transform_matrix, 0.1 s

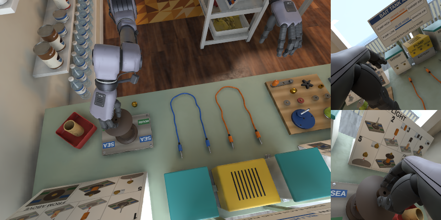R 519 -326 179, 0 0 -100, 86 -50 0, 19, tips 15 30 124, 22 64 125, 5 64 125, -12 42 56, -28 39 51. L 395 265 267, 38 -9 -92, -92 -2 -38, 96, tips 15 12 123, 26 -105 124, 5 -106 125, -16 -106 122, -40 -102 103. Base. Camera 779 -176 740, -42 5 -91, 19 98 -4
right matrix: 0.502 0.865 0.000 0.519 0.865 -0.502 0.004 -0.326 0.003 -0.002 -1.000 0.179; gripper: 0.019; thumb: 0.015 0.030 0.124; index: 0.022 0.064 0.125; middle: 0.005 0.064 0.125; ring: -0.012 0.042 0.056; little: -0.028 0.039 0.051
left matrix: -0.021 -0.924 0.383 0.395 -0.995 -0.017 -0.094 0.265 0.093 -0.383 -0.919 0.267; gripper: 0.096; thumb: 0.015 0.012 0.123; index: 0.026 -0.105 0.124; middle: 0.005 -0.106 0.125; ring: -0.016 -0.106 0.122; little: -0.040 -0.102 0.103
base: 0.000 0.000 0.000

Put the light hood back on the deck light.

right matrix: 0.502 0.865 0.000 0.519 0.865 -0.502 0.004 -0.327 0.003 -0.002 -1.000 0.176; gripper: 0.005; thumb: 0.018 0.054 0.115; index: 0.021 0.051 0.121; middle: 0.005 0.052 0.120; ring: -0.011 0.041 0.057; little: -0.027 0.039 0.052
left matrix: -0.021 -0.924 0.383 0.395 -0.995 -0.016 -0.094 0.265 0.093 -0.383 -0.919 0.267
